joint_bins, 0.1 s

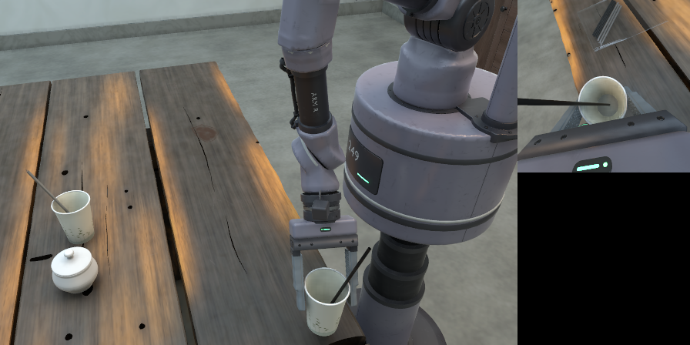R joints -19 61 131 121 46 -28, 328 234 855, 10 53 -84, 98 -18 0, 79. Torso joints 257. Camera 589 703 1517, -23 -77 -59, -96 28 0

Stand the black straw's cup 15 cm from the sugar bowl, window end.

129 127 126 127 126 131 183 128
